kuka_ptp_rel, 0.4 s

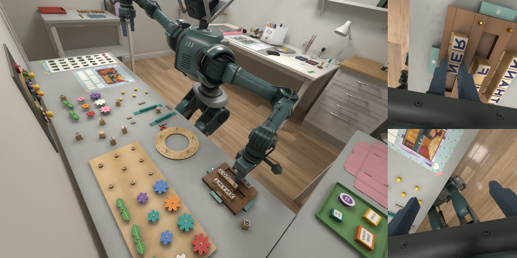R joints 134 72 -99 115 -63 114 -102, 331 -332 282, 0 0 -100, -51 -86 1, 110. L joints 101 130 -100 103 83 -90 78, 130 629 39, 1 0 -100, 97 25 1, 17. Torso joints 312. Base. Camera 517 865 598, -40 -64 -66, -90 42 13

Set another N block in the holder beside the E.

R: PTP_REL {A1 0.00, A2 0.09, A3 0.01, A4 -0.01, A5 -0.02, A6 0.03, A7 -0.08}
L: PTP_REL {A1 -0.12, A2 0.06, A3 0.39, A4 0.23, A5 0.11, A6 -0.27, A7 0.13}
L: GRIP(33.9)
